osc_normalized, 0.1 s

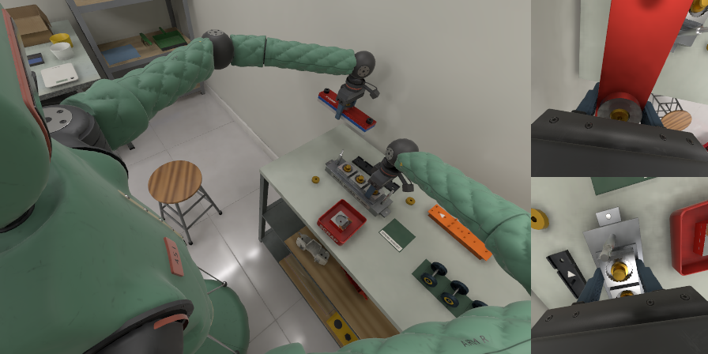R 841 -90 56, 0 0 -100, -100 0 0, 56. L 958 216 156, 0 0 -100, -100 0 0, 58. Base. Camera 205 -231 788, 37 46 -81, 81 -58 3

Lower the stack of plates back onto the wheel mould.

[0.000, 0.000, -0.009, 0.000, 0.000, 0.000, 0.22, 0.000, 0.000, 0.000, 0.000, 0.000, 0.000, 0.20, 0.000, 0.000, 0.000]
